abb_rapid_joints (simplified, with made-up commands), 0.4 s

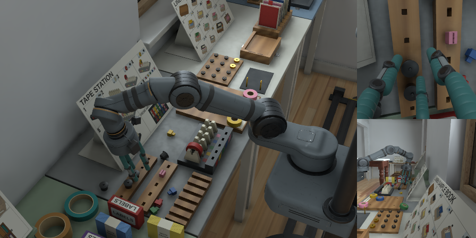R joints -2 -28 56 57 -33 97 -129, 580 201 51, -19 -17 -97, -74 -62 25, 48. Torso joints 668. Base. Camera -16 1084 1232, 33 -67 -67, -90 -44 -1
MoveAbsJ [-2.1,-28.2,56.0,57.2,-32.6,97.5,-128.8], v10, fine, tool0;
g_MoveTo 48.1;
Set_torso [668.0];
Set_base [0.0,0.0,0.0];

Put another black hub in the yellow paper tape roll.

MoveAbsJ [-2.2,-28.0,56.2,57.0,-32.7,97.7,-129.0], v10, fine, tool0;
g_MoveTo 29.1;
Set_base [0.0,-0.1,0.0];
